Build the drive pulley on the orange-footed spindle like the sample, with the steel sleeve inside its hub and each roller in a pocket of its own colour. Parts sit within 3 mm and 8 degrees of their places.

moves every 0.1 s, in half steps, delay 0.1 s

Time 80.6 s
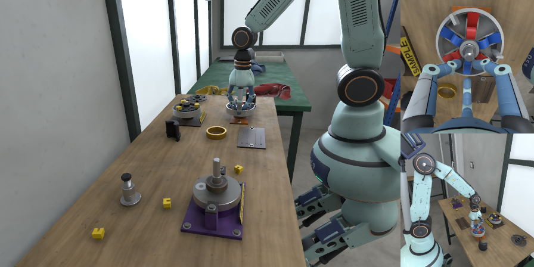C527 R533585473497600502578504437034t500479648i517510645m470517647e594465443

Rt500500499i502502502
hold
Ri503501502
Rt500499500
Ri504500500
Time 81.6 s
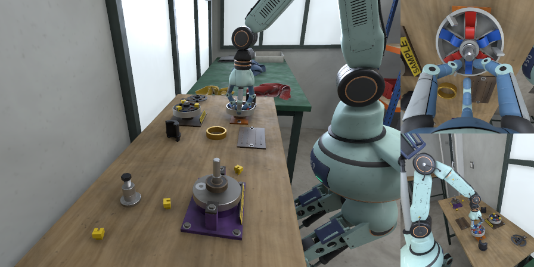C527 R534585473497600502578504437035t500480646i520510645m470517647e594465443

Rt500498500i498501501
Rt500498501i496501501
Rt500499501i496502501
Ri499501500
Rt500501501i501500500
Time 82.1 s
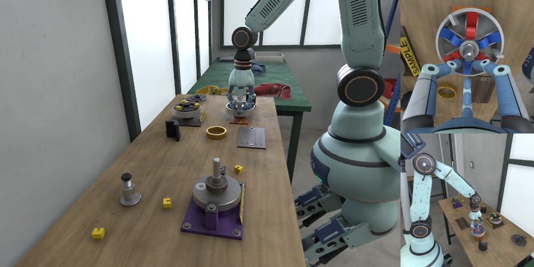C527 R534585473497600502578504437034t500478647i516512646m470517647e594465443

Rt500502501i502499500
Rt500502500
R500494500t500501499i502500500
R500482500t500500499i503500500
R499466502t500499499i502500500
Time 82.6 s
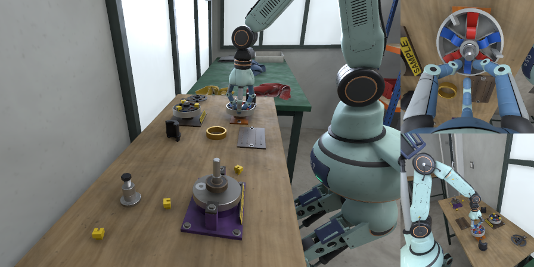C527 R533584473497600502578504437034t500481647i518511646m470517647e594465443

R499448502t500499500i500500501
R494446511500504500500t500499500
R485462526500512500500
R467480550498520499500
R448492579498530499500
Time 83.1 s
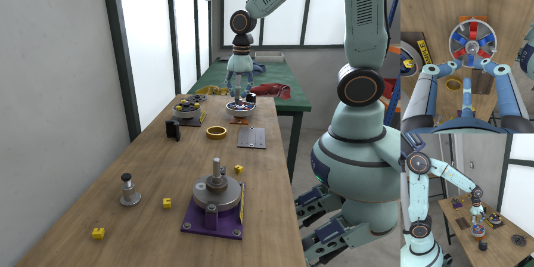C527 R531573478497600503574504433035t500479647i518511647m470517647e599463441

R437500600498538499500
R432502614498544499500
R428500619498546499500
R427500618500546500500
R426506619500544500500
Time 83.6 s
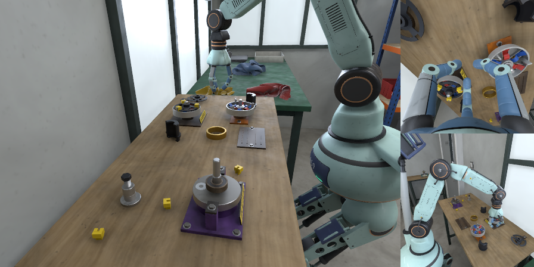C527 R514572507500600501543501410035t500479647i518511647m470517647e579472456

R426516619500544500500
R428532616500544500500
R436548602500540500500
R451550578500532503500
R466540555500522503500
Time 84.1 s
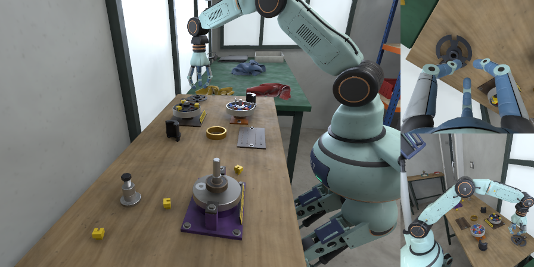C527 R496580537501600499505499400035t500479647i518511647m470517647e560494479

R480524530502512501500
hold
R497502500
hold
hold
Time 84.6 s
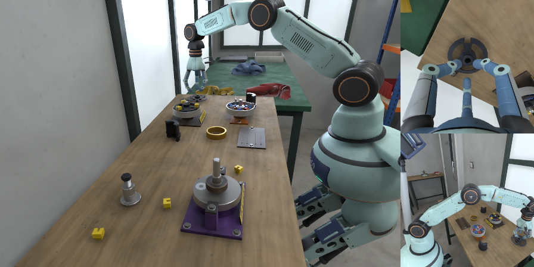C527 R492584542500600500497500400035t500479647i518511647m470517647e556504485

hold
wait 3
R500504500t500492500i507504500m504498500
R501510498500498500500
R501518498m504498500
R500524500
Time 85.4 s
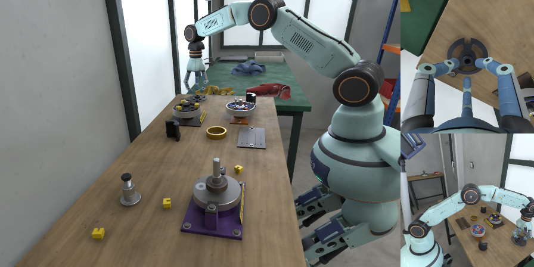C527 R492586542500600500497500400041t500472647i523514647m473515647e556504485

R500530500
R500528500
R500522500
R500512500
R500506500
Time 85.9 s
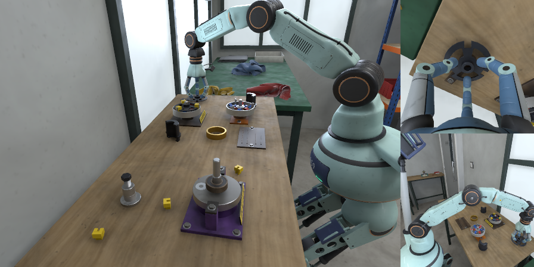C527 R492592542500600500498500400042t500471647i525515647m475515647e555506486

hold
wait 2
Rt500505500i495497500m504498500
hold
Rt500505500i495497500m504498500
Rt500505500i495497500m504498500
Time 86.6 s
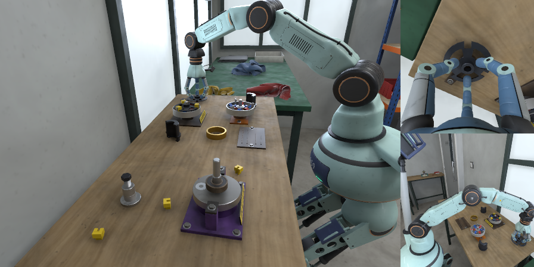C527 R492593542500600500498500400036t500475647i522513647m477513647e554506486

Rt500505500i495497500m504498500
Rt500505500i499499499m504497500
Rt500505500m504497500
Rt500500499m504497500
Rt500503499i496497499m503499499
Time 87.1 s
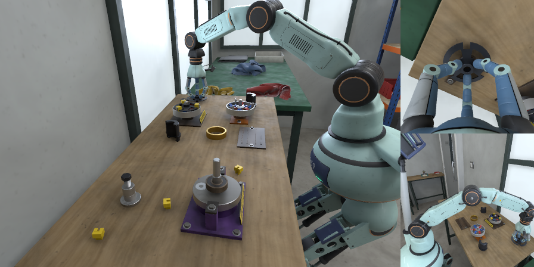C527 R492593542500600500498500400026t500480647i519511647m482510647e554506486

Rt500507497i490494497m508495496
Rt500509497i489494496m508495495
Rt500509496i489494495m509494495
R500494500t500509496i489493494m510494494
R500482500
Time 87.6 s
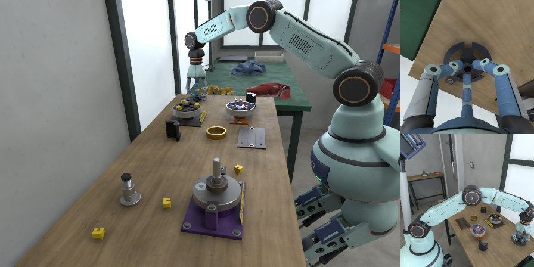C527 R492593542500600500498500400022t500482646i517510647m484509646e554506486

R501458498i489492494
R504434495
R512420484500506500500t500510496i488492494m511494495
R525420466500512500500t500511495i487491493m512493494
R541436446500520500500t500512494i485490491m514492493
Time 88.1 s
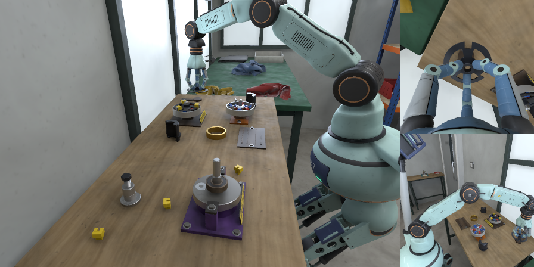C527 R493580541500600500496500400021t500482646i517510646m484509646e557500483

R556460422498528499500
R566480409498532499500
R570492403498534499500
R574498401498536499500
R573500402498536499500
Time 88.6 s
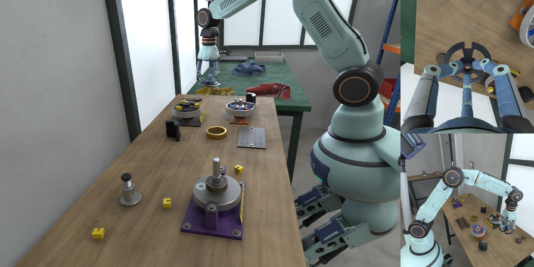C527 R508570520499600500470500405021t500482646i517510646m484509646e571479466

R574500401498536499500
R573500400498534499500
R567500408500532497500
R560502417498530496500
R548508436497524498500
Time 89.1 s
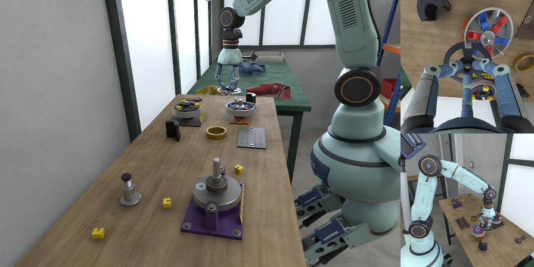C527 R528570493499600501441500419021t500482646i517510646m484509646e590466447

R531516458498516499500i485489491
R514514478498508499500
hold
R500500500
R500500500
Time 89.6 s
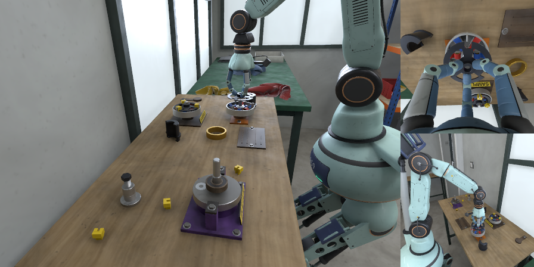C527 R535573482500600500431500428021t500482646i517510646m484509646e597464442

hold
R500502500
R502504501501498496500
R502508501502496494500
R500514500
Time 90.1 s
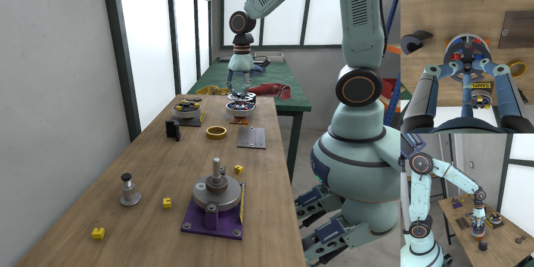C527 R536574483502600500432502427021t500482646i517510646m484509646e597464443

R501520498
R502522501
R500522500
R500522500
R500516503i485488490m512492493
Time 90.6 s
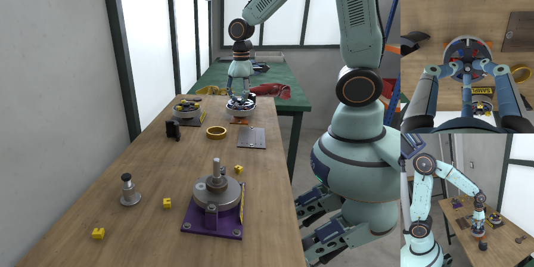C527 R536580482503600501432502426021t500482646i517510646m484509646e593465444

R502510501
R500506500
hold
hold
hold
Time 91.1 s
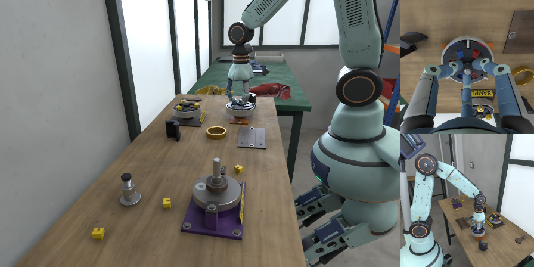C527 R536582482503600501432502426021t500482646i517509646m484509646e592465445

Rt500506497i492494496m506496497
Rt500501500i500500501m501500500
Rt500498500i502501500m498501500
Rt500496500i503502500m496502500
Rt500494500i505502500m495503500
Rt500494500i505503500m495503500
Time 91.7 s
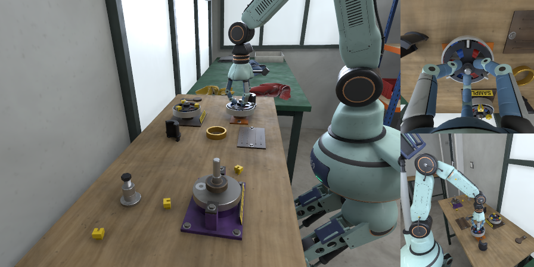C527 R536582482503600501432502426027t500479646i520511646m482510646e592465445

R500502500i502501500
Rm498501501
R500494500
R500480500
R500468500
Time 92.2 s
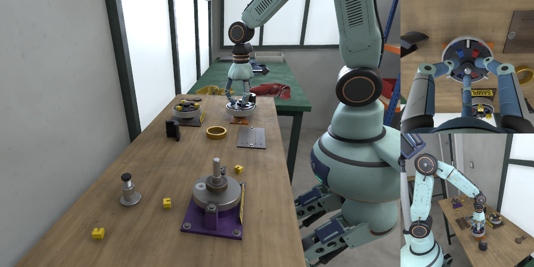C527 R536581482503600501432502426036t500474646i523513646m477513647e592465445

R501460498
R498466489500496500500
R494482471499492502500
R492494444500486503500
R488500416501478506500
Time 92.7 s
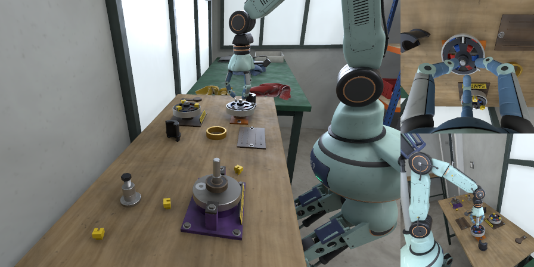C527 R535573478502600501435502424036t500474646i523513646m477513647e597464442

R484500395500472507500
R482500384498470509500
R482500381497470510500
R483500380497468510500
R482500377496468509500
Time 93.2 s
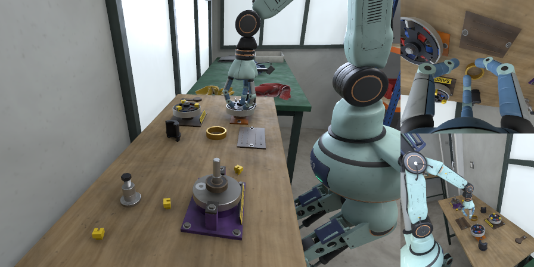C527 R530573448494600501458499409036t500474646i523513646m477513647e605462439

R481500378496468509500
R480500380496468509500
R480502377493468510500
R480508380493468510500
R480520377494468508500
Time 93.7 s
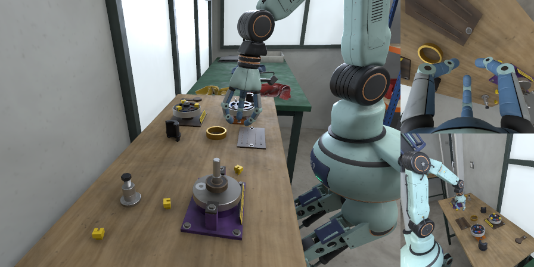C527 R524573415486599495487494401036t500474646i523513646m477513647e603463440

R481536386494470508500
R482552397492472507500
R487552420494478505500
R491540446495486504500
R494524471496492502500
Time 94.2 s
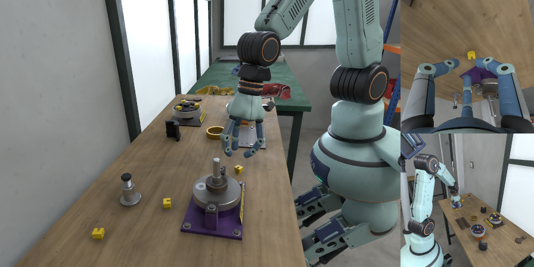C527 R520584388483598488512490401036t500474646i523513646m477513647e589467432

hold
hold
R500500500
hold
R500504500
R499508502
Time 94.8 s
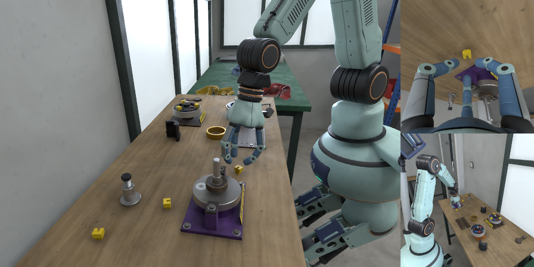C527 R519586386482597486514488402036t500474646i523513646m477513647e586468430

R499516502
R500526500
R500530500
R500522500
R500512500
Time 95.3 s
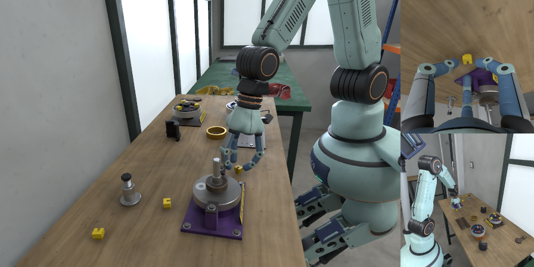C527 R519591386482597486514488402036t500474646i523513646m477513647e583469429

hold
hold
R500500500t500504502i497499501
hold
Rt500504501
Rt500507499i496498500
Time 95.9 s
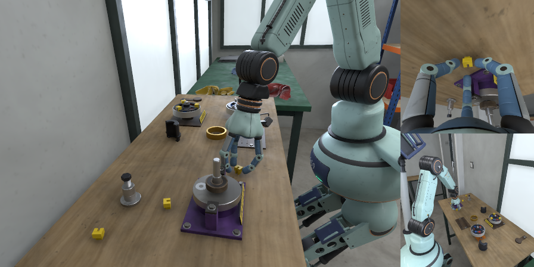C527 R519593386482597486514488402033t500476648i521512647m477513647e582470428

Rt500507499i496497500
Rt500506499i496497500
Ri497498499
Rt500503499i496497499
Rt500503498i494496497
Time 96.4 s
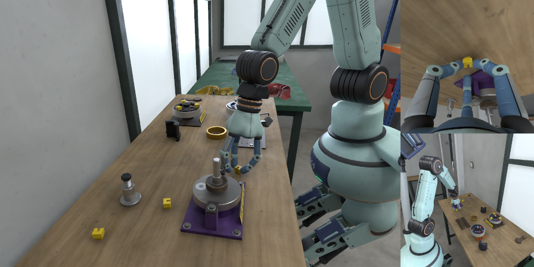C527 R519593386482597486514488402026t500483647i517510648m477513647e582470428

Rt500504497i494495497
Rt500505497
Rt500505497i495494497
R500498500t500505498i496493497
R500486500
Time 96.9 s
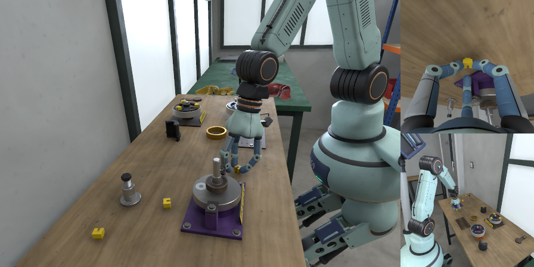C527 R519593386482597486514488402024t500484646i515510647m477513647e582470428

R501472506500498500500
R503448522
R505430544499498502500
R506428575499498502500
R507442600499496502500
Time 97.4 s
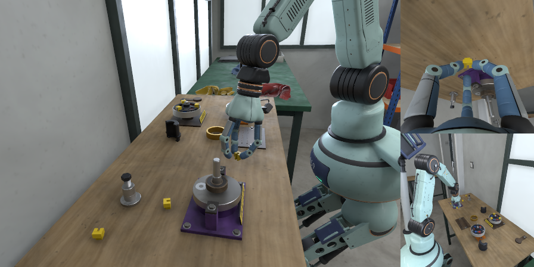C527 R520582391482597485515488402024t500484646i515510647m477513647e590466433

R510466617499496502500
R512488624499496502500
R511498628499496502500
R511500628500496500500
R510502630500496500500
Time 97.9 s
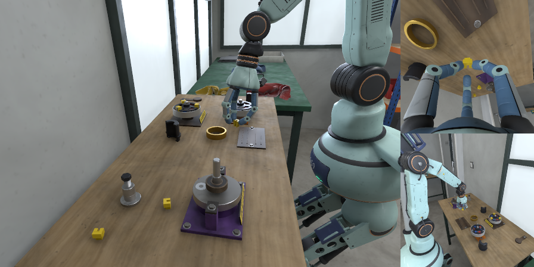C527 R523573422481596482519486403024t500484646i515510647m477513647e605462440

R510502633499496502500
R510504630499496502500
R510504630502496501500
R508502619502496501500
R509502602
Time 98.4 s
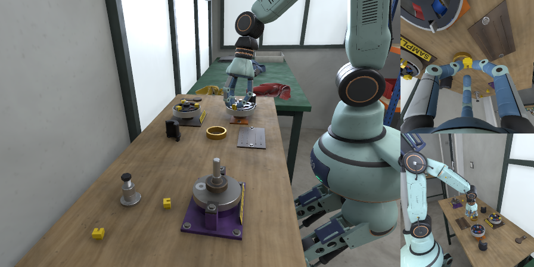C527 R526573457480596479523484404024t500484646i515510647m477513647e602463439

R506506572500498500500
R502510544
R502508521
hold
hold
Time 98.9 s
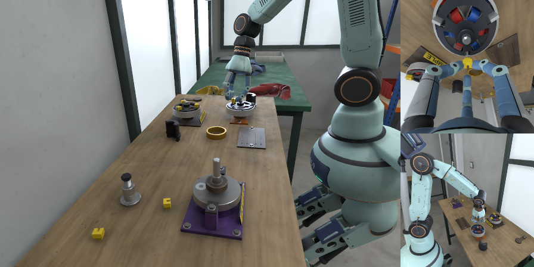C527 R527575474480595477525483405024t500484646i515510647m477513647e596464444

hold
R500504497502500497500
R500508497504500495500
R498510499
R498510499
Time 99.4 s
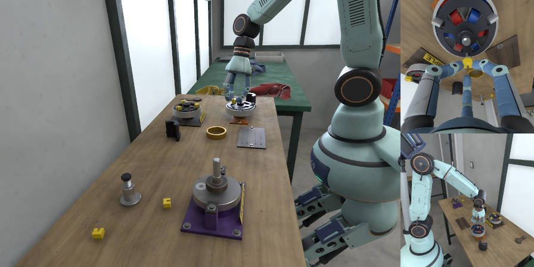C527 R528575474482596479525484404024t500484646i515510647m477513647e595464444

R498510499
R501508498
R501508498
R500508500
hold
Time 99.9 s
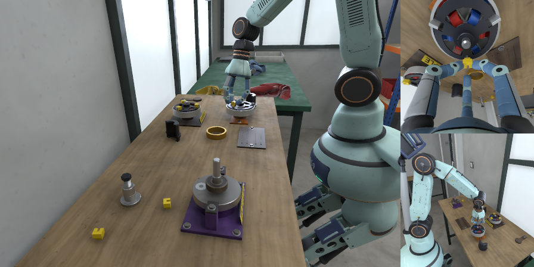C527 R527578474482596479525484404024t500484646i515510647m477513647e594465445

hold
hold
R500500497502500501500
R500500497503500502500
R500504497
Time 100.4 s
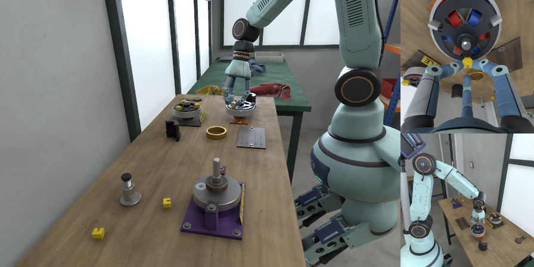C527 R527579473482596480525485404024t500484646i515510647m477513647e594465445

R500506500
R500508500
R500506500
R500506500
R500506500
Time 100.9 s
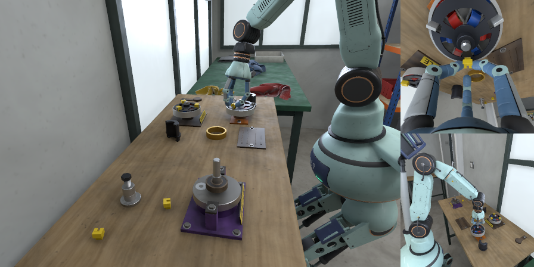C527 R527580473481596481525486404024t500484646i515510646m477513647e594465445

R500506500
Rt500501501i501498501
Ri502497501
Rt500503501i502495501
Ri501494500
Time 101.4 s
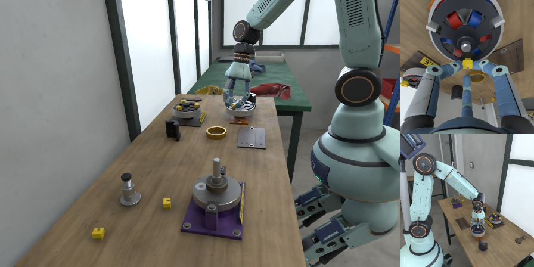C527 R527580473481596481525486404025t500483647i515510647m477513647e593465445

R500498500t500505498i499494499
R500492500t500505497i497494498
R500484500
R500478500
R500480500
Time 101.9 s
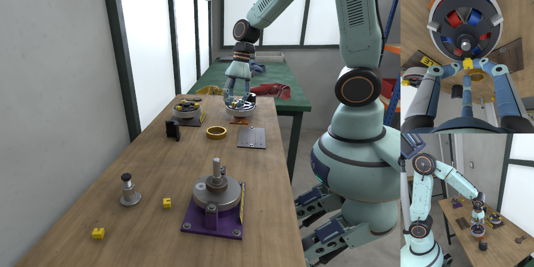C527 R527579473482596481525486404025t500485647i518509648m477513647e594465444

R500488500
hold
hold
hold
R502500501493504502500
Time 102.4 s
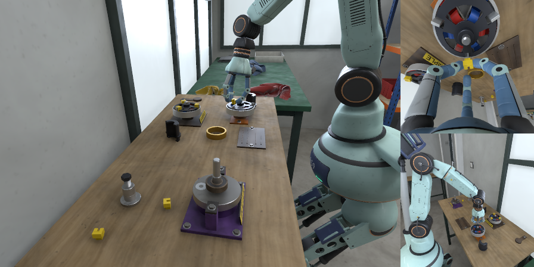C527 R527576473481596481525486404025t500485647i518509648m477513647e596464443

R500502503488508503500
R501504506485510504500
R501504506485510504500
R500506503490506503500
R500508500
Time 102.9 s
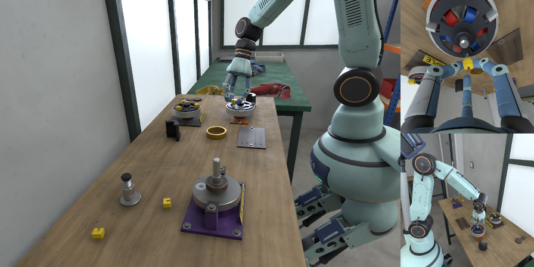C527 R527577474477593472518475405025t500485647i518509648m477513647e594465446

R498508499
R498508499
R500510500
R500508500
hold
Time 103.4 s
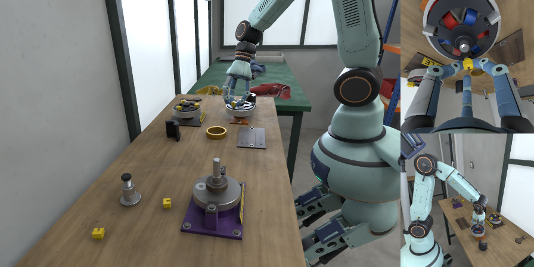C527 R527579474477593471518475405025t500485647i518509648m477513647e592465447

hold
hold
R500500500498500499500
R500502500497500498500
R500504500
R500506500
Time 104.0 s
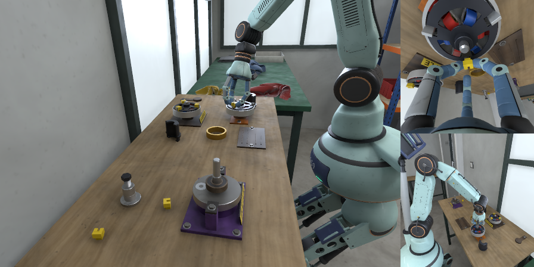C527 R527579474477593470518474405025t500485647i518509648m477513647e592466447

R500508500
R500506500
R500506500
Rt500499500i496500498
R500504500i495501498
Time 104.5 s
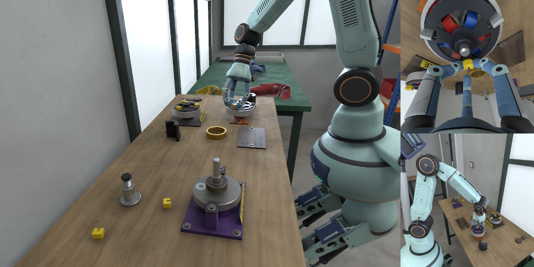C527 R527581474478593470518474405025t500485647i518509648m477513647e591466448

Rt500498500i493501498
Rt500498500i492499497
Ri492497497
Rt500496499i500501499
Ri503502499
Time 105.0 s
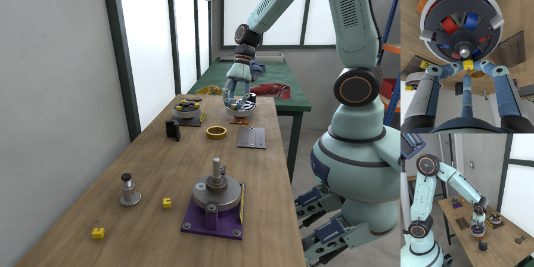C527 R527581474478593470518474405025t500484646i515512647m477513647e590466448

Rt500497498
R500500500t500495499i505502500
Rt500493501i503501501
Rt500490503
hold
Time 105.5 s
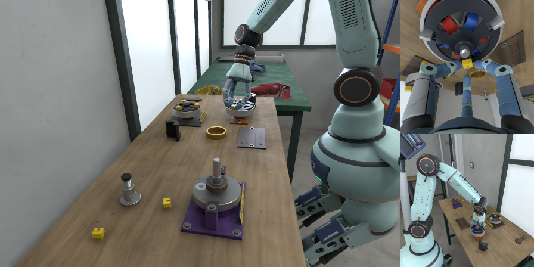C527 R527581474478593470518474405031t500479644i519514647m477513647e590466448

Rt500496503
Rt500500502
Rt500503502
Rt500503502
hold
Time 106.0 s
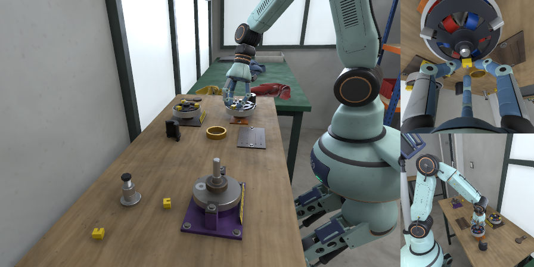C527 R527581474477593470518474405032t500479646i520514647m477513647e591466448

Rt500498502
Rt500493501
Rt500494500
R498496499t500496499
R500488500t500496499
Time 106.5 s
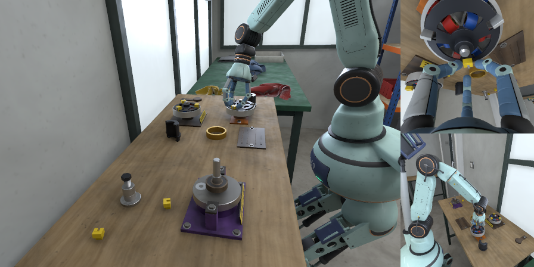C527 R527581474477593470518474405031t500480646i520514647m477513647e591466448

R500474500t500495499
R500460500t500497501i500499500
R500460500i501499500
R500472500t500501501
R500484500i501499499
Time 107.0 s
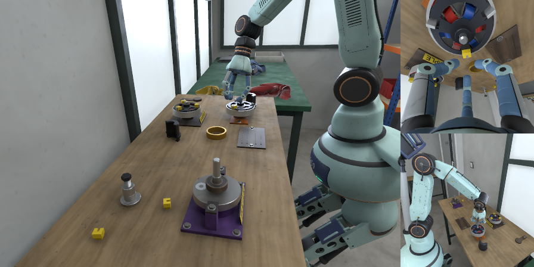C527 R527574474477593470518474405035t500475646i520514647m477513647e594465445

hold
hold
Ri501500500
B500502500
B501505500
